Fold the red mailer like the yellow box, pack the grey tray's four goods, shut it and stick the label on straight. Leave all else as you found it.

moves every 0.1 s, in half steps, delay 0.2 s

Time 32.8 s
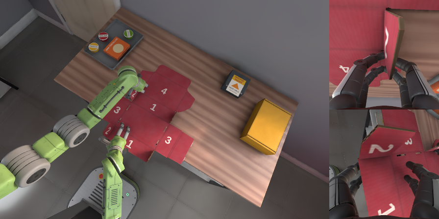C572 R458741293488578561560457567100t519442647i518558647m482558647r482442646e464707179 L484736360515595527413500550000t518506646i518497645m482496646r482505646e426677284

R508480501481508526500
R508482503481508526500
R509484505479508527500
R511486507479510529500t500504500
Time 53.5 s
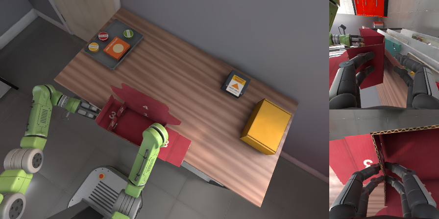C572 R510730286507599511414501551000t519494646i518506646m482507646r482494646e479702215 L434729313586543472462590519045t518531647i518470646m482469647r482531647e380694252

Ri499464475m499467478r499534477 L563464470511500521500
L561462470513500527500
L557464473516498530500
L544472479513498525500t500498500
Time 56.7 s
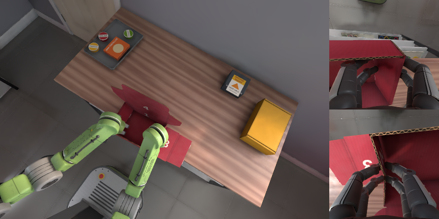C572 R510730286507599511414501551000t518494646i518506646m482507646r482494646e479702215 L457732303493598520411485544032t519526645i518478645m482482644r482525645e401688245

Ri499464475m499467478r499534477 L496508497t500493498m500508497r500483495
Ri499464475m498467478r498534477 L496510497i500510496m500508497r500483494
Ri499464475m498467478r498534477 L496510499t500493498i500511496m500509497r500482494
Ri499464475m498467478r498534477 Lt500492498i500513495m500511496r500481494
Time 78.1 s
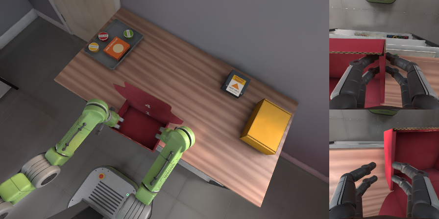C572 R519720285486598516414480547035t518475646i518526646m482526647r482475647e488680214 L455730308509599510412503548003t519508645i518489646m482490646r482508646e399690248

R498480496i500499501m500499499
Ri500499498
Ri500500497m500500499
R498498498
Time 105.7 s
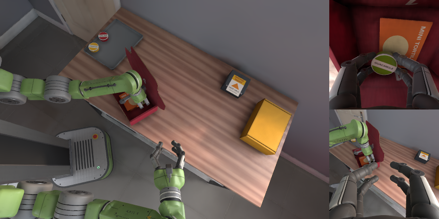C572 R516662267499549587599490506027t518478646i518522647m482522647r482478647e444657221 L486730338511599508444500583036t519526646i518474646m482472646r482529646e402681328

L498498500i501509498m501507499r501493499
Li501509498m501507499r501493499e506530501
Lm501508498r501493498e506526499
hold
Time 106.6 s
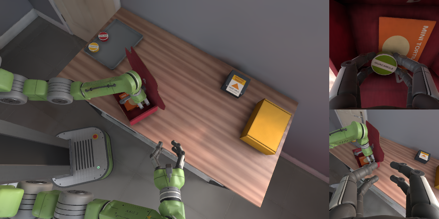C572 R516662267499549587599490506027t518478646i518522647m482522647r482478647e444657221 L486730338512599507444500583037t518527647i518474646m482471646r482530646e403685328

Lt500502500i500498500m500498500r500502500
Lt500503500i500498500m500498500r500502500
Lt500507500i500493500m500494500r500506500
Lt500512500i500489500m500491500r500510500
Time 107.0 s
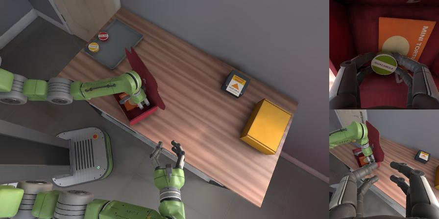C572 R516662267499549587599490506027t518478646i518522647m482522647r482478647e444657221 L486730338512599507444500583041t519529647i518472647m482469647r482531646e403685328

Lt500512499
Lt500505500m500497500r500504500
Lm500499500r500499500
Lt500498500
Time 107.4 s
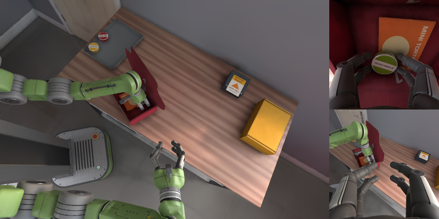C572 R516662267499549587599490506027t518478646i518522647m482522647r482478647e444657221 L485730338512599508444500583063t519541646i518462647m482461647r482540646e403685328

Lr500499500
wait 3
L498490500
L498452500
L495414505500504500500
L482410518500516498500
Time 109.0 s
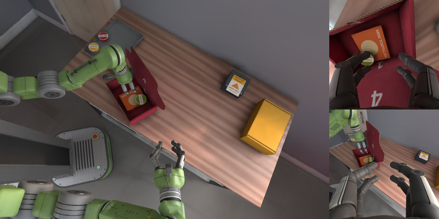C572 R516662268499549587599490506027t518478646i518522647m482522647r482478647e444657221 L469713355515599502483501598064t519540646i518460647m482460647r482540646e391683334

L464498539505522493500
L472500532505518495500
L475500529505516495500
L475500529505516495500
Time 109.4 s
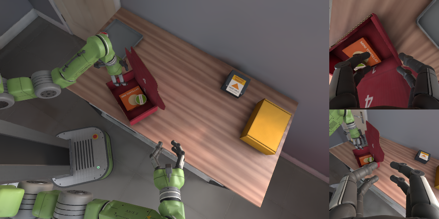C572 R516662267499549587599490506027t518478646i518522647m482522647r482478647e444657221 L461712365521598502501497600064t519540646i518460647m482460647r482540646e385687336

L475498529505516495500
L475498529505516495500
L477498527505516495500
L483500522500512504500
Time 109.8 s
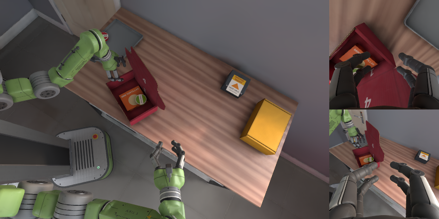C572 R516662267499549587599490506027t518478646i518522647m482522647r482478647e444657221 L457712371525597503513493599064t519540646i518460647m482460647r482540646e382690336

L486502518496510513500
L490502517492508519500
L488502520490510519500
L474500537494520513500
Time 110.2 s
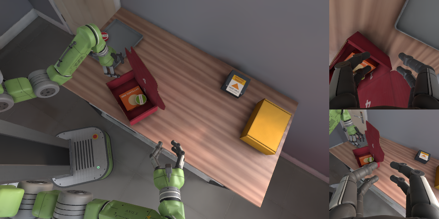C572 R516662267499549587599490506027t518478646i518522647m482522647r482478647e444657221 L453713375521598500522495597064t519540646i518460647m482460647r482540646e383686339

L460500553499528504500
L469500540500522500500
hold
L496500500
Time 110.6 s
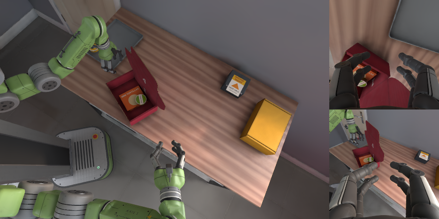C572 R516662268499549587599490506027t518478646i518522647m482522647r482478647e444657221 L448713383513599494536501593064t519540646i518460647m482460647r482540646e384683343

hold
B500500501
B500500510
B500500525
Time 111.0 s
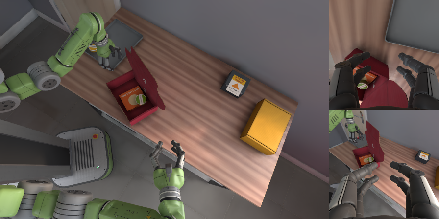C572 R516662267499549587599490506027t518478646i518522647m482522647r482478647e444657221 L447713384513599494538501592064t519540646i518460647m482460647r482540646e384683344

B500500543
B500499557
B501499566
B501499567
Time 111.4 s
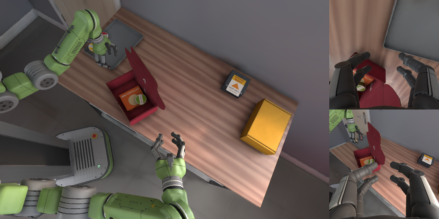C572 R516662281492549587598490515027t518478646i518522647m482522647r482478647e449657231 L437713391513599495530501595064t519540646i518460647m482460647r482540646e377683346

B501500562
B500500552
B500500538
B500499520
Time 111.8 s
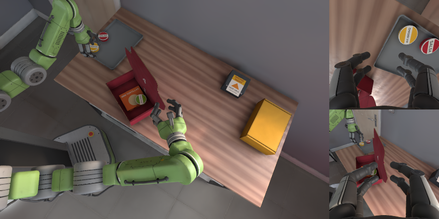C572 R512662312476549584594490533027t518478646i518522647m482522647r482478647e455657249 L414713405514599497512501599064t519540646i518460647m482460647r482540646e363683349

L500496496502500500500
hold
hold
L498500500
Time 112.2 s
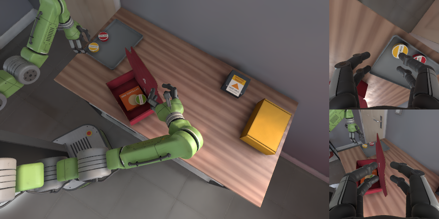C572 R509662320472549582592490538027t518478646i518522647m482522647r482478647e456657253 L407713408514599499506500600064t519540646i518460647m482460647r482540646e361683349

hold
hold
hold
hold
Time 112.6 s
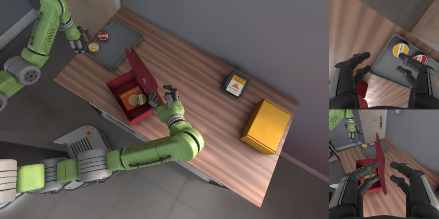C572 R510662319472549582592490538027t518478646i518522647m482522647r482478647e456657252 L407713408514599499507500600064t519540646i518460647m482460647r482540646e361683349

L502510514500514500500
L506524530500530500500e514506529
L507530537500536500500e516504532
Re502498502 L507530537500536500500e516506534
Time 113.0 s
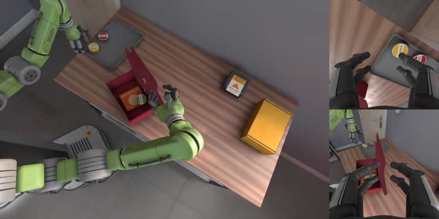C572 R509662319472549582592490538027t518478646i518522647m482522647r482478647e456657252 L408715410514599498513500599064t519540646i518460647m482460647r482540646e362684352

L507528537502536500500
L506528535502536498500e516502532
L506528535502536498500e514498533
L506532534502534500500
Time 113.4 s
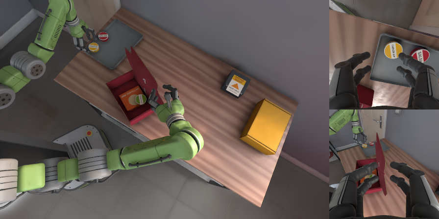C572 R510662319472549582592490538027t518478646i518522647m482522647r482478647e456657252 L410721418513599494539501592064t519540646i518460647m482460647r482540646e365684359

L504546520502522500500
L501554506
L498548498
L498530498
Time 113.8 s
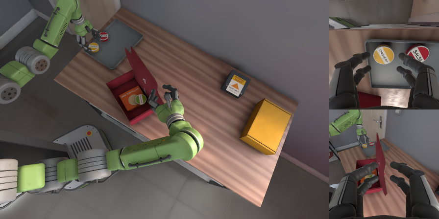C572 R510662319472549582592490538027t518478646i518522647m482522647r482478647e456657252 L411730423511599491556501583064t519540646i518460647m482460647r482540646e367688363

L498512498
hold
hold
Lt500497500i500503500m500503500r500497500
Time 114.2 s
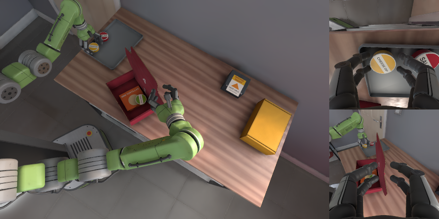C572 R509662319472549582592490538027t518478646i518522647m482522647r482478647e456657252 L411736424512599492556500583064t519540646i518460647m482460647r482540646e366690363

Lt500495500i500505500m500505500r500495500
Lt500495500
Lt500495500i500505500m500505500r500495500
Lt500495500i500505500m500505500r500495500
Lt500495500i500505500m500505500r500495500
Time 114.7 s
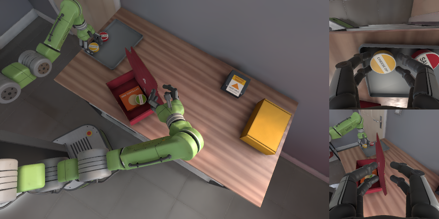C572 R509662319472549582592490538027t518478646i518522647m482522647r482478647e456657252 L411735423512599492556500583056t519535646i518463647m482464647r482536646e366690363

Lt500495500i500505500m500505500r500495500
Lt500495500i500505500m500505500r500495500
Lt500495500i500505500m500505500r500495500
Lt500501500i500506500m500500499r500495500
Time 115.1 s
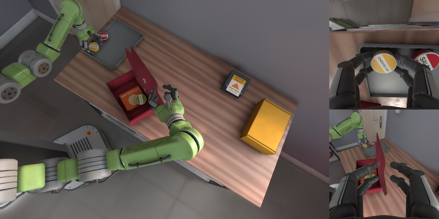C572 R509662319472549582592490538027t518478646i518522647m482522647r482478647e456657252 L411735423512599492556500583047t519529647i518467647m482469647r482530646e367690363

Lr500501500
Lt500498499i500503499m500504499r500498499
Lt500493499i500508498m500509499r500493498
Lt500489498i500512497m500514498r500487497
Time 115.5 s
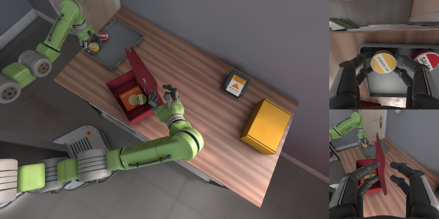C572 R509662319472549582592490538027t518478646i518522647m482522647r482478647e456657252 L411735423511599492556500583044t519530647i518470647m482469646r482529647e367690363

Lt500489498i500514497m500515497r500486497
hold
Lt500494499i500510498m500509498r500493499
hold
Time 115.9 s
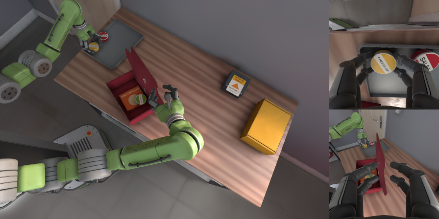C572 R510662319472549582592490538027t518478646i518522647m482522647r482478647e456657252 L411736424512599492556500583039t519526646i518471646m482472646r482526646e367690363

hold
Li500509498r500492498
hold
L498500500
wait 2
R487516524 L498486498
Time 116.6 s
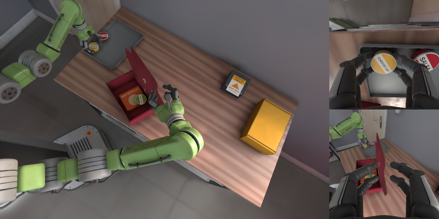C572 R509662319472549582592490538027t518478646i518522647m482522647r482478647e456657252 L411736424512599492556500583040t519527647i518471646m482472646r482526646e367691363

R476530549502502498500 L500466498
R473534556 L505430491507500495500
R479526545 L512406480513496490500
R482522536 L525420459509484493500t499492498i500510498m500510498r500490498
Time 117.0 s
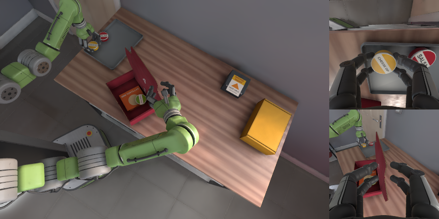C572 R506667327473549583592489537027t518478646i518522647m482522647r482478647e453662256 L411729423513599494556498583040t519527647i518471646m482472646r482526646e366688362

R486520530t500502500i500497500m500497500r500503500 L540452445500472498500t499491497i500512497m500512497r500489497
R492512519t500505500i500495500m500495500r500505500 L540478447494470501500t500490497i500513497m500513497r500488497
Ri500495500m500495500 L531490460492474501500
Rt500505500i500495500m500495500r500505500 L526494467492478503500
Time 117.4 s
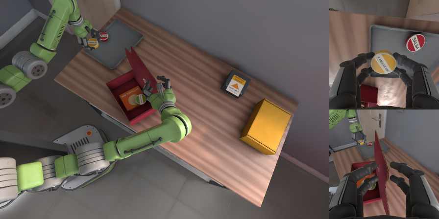C572 R504671334473549583592489537023t518480646i518519647m482520647r482480647e452665259 L418717414516599499541494591039t518526646i518471646m482472646r482526646e367683356

Rt500505500i500495500m500495500r500505500 L526494465494478503500
Rt500505500i500495500m500495500r500505500 L534490451494472503500
Rt500505500i500495500m500495500r500505500 L545488438494466503500
Rt500505500i500494500m500495500r500505500 L550486431496462500500
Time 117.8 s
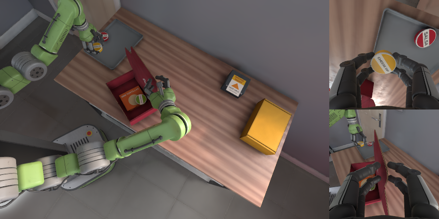C572 R504671334473549583592489537011t518487646i518514647m482514647r482486647e452666259 L424716406514599498525499597039t519526646i518471646m482473646r482525646e368680352

Rt500505500i500494500m500495500r500505500 L552486431500460500500
Rt500505500i500494500m500495500r500505500 L552486431500460500500
Rt500502500i500499500m500495500r500505500 L552486433500460500500
Rt500505498i500491496m500493497r500507497 L554488435498460498500
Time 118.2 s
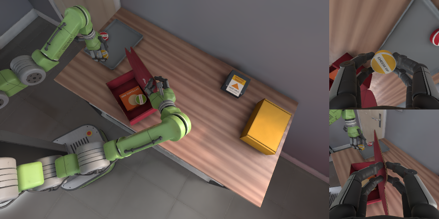C572 R504671334473549583592489537001t518492647i518509648m482509647r482491647e452665259 L435714392513599501496500600039t519526646i518471646m482473646r482525646e371678346

Rt500515492i500477487m500479488r500521488 L557492439498460498500
Rt500523486i500465477m500467478r500532478 L559496440500460498500
Rt500525484i500463474m500465475r500535475 L563496442500460500500
R498498498t500524485r500534477 L563498442500460500500
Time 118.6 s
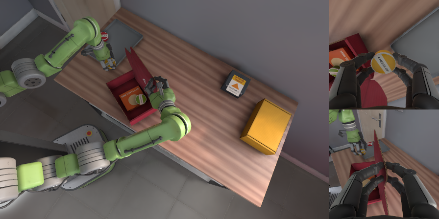C572 R504671334473549583592489537000t518494646i518507646m482507646r482494646e452666259 L447712379513599505468500595039t519526646i518471646m482473646r482525646e375675341

L565496442500462498500
Rt500523486r500533478 L571496435500474498500
L578500428
L580516428
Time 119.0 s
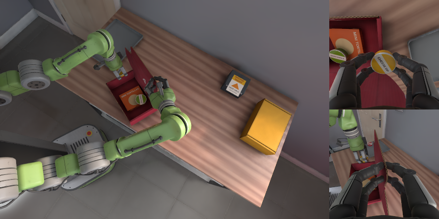C572 R504671334473549583592489537000t518494645i518507646m482507646r482494645e452666259 L462712367511599508445500584039t519526646i518471646m482473646r482525646e384671338

L571536437
L544570460
L514592484
L498576498
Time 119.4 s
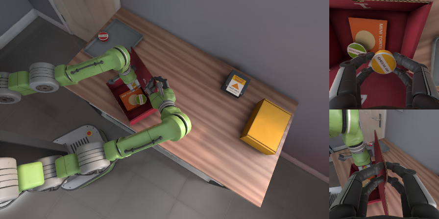C572 R504671334473549583592489537000t518494645i518507646m482507646r482494646e452666259 L476720354511599508444499583039t519526646i518471646m482473646r482525646e394671334

L494540503
L496512502m501513496
hold
L496500500
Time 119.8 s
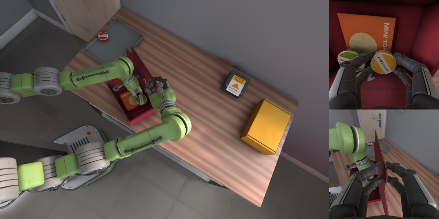C572 R504671334473549583592489537000t518494645i518507646m482507646r482494645e452666259 L476730354511599508445500583039t519526646i518472646m482473646r482525646e393677334

hold
hold
L494500503
L495500505t499493498i501510498m501510498r501491498
L495500505t500498499i500503499m500503499r500497499
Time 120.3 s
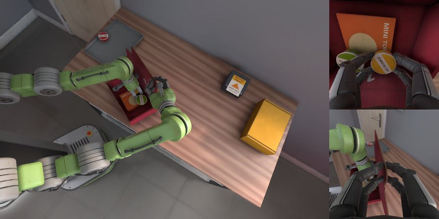C572 R504671334473549583592489537000t518494645i518507646m482507646r482494645e452666259 L476730354512599508445500583039t519526646i518472646m482473646r482525646e393677334

Lt500501500i500499500m500499500r500501500
Lt500501500i500499500m500499500r500501500
Lt500502500i500498500m500499500r500502500
Lt500502500i500498500m500498500r500502500
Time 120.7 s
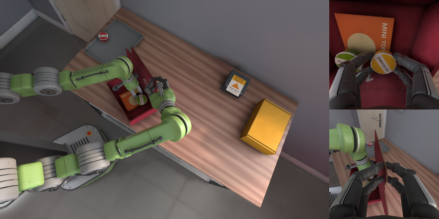C572 R504671334473549583592489537000t518494645i518507646m482507646r482494645e452666259 L476731355511599508445500583042t519528646i518470646m482471646r482527646e393677334

Lt500506500i500494500m500495500r500506500
Lt500510500i500489500m500489500r500511500
Lt500508500i500487500m500492500r500509500
Li500489500m500496500r500505500
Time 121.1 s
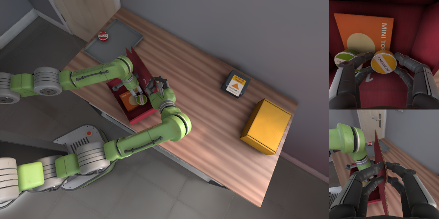C572 R504671334473549583592489537000t518494645i518507646m482507646r482494645e452666259 L476731355511599508445500583052t519534647i518466646m482466646r482533646e393677334

Li500492500
Li500495501
hold
Li500499501
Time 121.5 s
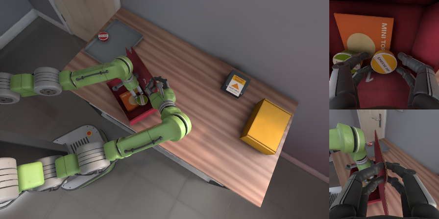C572 R504671334473549583592489537000t518494645i518507646m482507646r482494645e452666259 L476731355512599508445500583066t519538646i518456646m482462646r482538646e393677334

L498494500
L496466500i500501500
R496498499500500498500 L490434497i500503500
R487498494508500487500 L458424487i500506500
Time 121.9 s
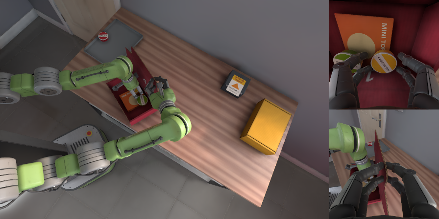C572 R504671334473549583592489537000t518494645i518507646m482507646r482494645e452666259 L476728355511599508445500583067t519538646i518456647m482462646r482538646e393676334

R480500486515498474500 L425434483e444490489
R475502481520496467500e483526490 L413454501e441512495
R475502481520494467500 L423470526t500502500i500499500m500498500r500503500
R478504483520494467500 L433486542
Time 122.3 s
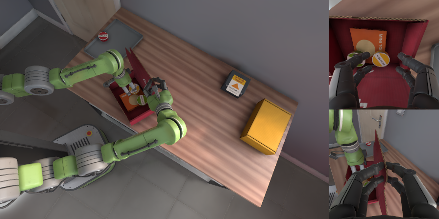C572 R501671332478545586589473537000t518495645i518507646m482506646r482494646e446671256 L464715353513599508445500583062t519538646i518461647m482462646r482538646e383674333

R478506485520494465500 L440492552498504502500
R480508486520494465500 L449496557500512502500
R480510488520492463500 L455496560500522502500
R485512490518492464500 L459498559500526502500
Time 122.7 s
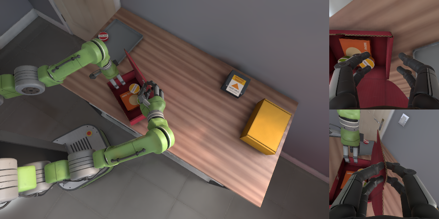C572 R497672329485537592578448534000t519495645i518507647m482505645r482493646e438679252 L452713363513599507448501585065t519540646i518460647m482460646r482540646e375676335

R487512490518494464500t500522487m500468478 L461500559500528500500
R487514492518494464500 L463500561500528500500
R487516492518494464500 L463498561502528500500
R489516493518494464500 L467498562502528500500
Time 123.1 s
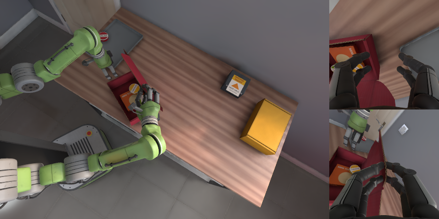C572 R494674327489529595561426529000t519495645i518507646m482505645r482492646e433687249 L444713376514599504466501594065t519540646i518459647m482460646r482540646e372677339

R489518493516494464500 L469500562500528500500
R491518493516496464500 L476500565500526500500
R491520495516496464500 L478502567502526502500
R493520495515496462500 L482502569502528500500
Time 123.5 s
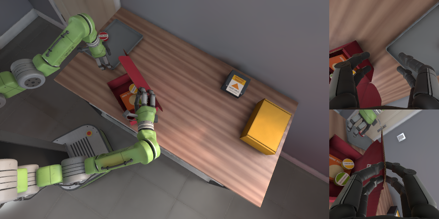C572 R492677326492520598539411521000t519495645i518507646m482505645r482493646e428693248 L438713389514599501485501599065t519540646i518459647m482460646r482540646e372678345

R494520497513498462500i500463474r500535476 L482500567504528498500
R496522497514498464500 L482500567504528498500
R496522497516498464500 L482500567504526500500
R498522498515500462500 L484500568502526500500
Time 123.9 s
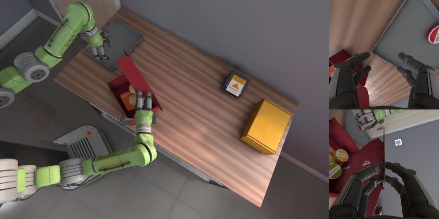C572 R491680325494511599514402511000t519495646i518507646m482505645r482493646e424698246 L435713403515599499506500600065t519540646i518459647m482460646r482540646e374678353

R498522498513500462500 L484500566502526500500
R498522500514500464500 L482500569502528500500
R500522500514502464500 L482500567502528500500
R502522500516502464500 L484500566502528500500
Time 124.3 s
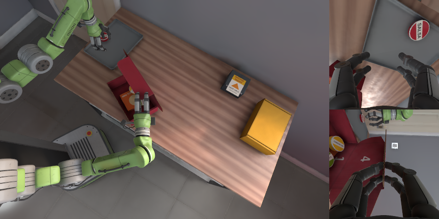C572 R491683325496501600488401501000t519494646i518507646m482505645r482493646e421703246 L432714418515599497525499597065t519540646i518459647m482460646r482540646e376676363

R502522502516502464500 L484500566502526500500
R504520501516502464500 L484504566500526502500
R504520503514504464500 L482508565500526502500
R504520503516504466500 L478516563500524502500
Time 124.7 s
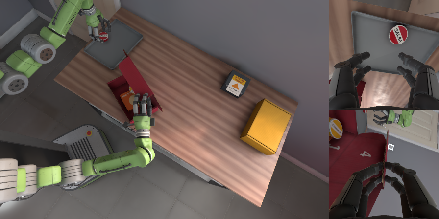C572 R491687325496491599463408490000t519494646i518506646m482505645r482493646e420706246 L428714432513599494544500590065t519540646i518459647m482460646r482540646e379673374

R504520503516504466500 L477524555502518500500
R506518503516504466500t500523485i500465475m500469479 L482518534502510500500
R507516505516504468500
R504512503512504480500
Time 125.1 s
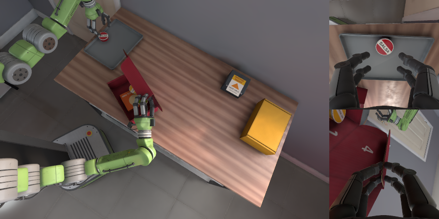C572 R492690326495481598441421481000t519494646i518506646m482505645r482492646e421708246 L424718443511599491556501583065t519540646i518459647m482460646r482540646e379671383

R502508500
R500504498500500498500
hold
Rt500524485i500466477m500470480r500536475
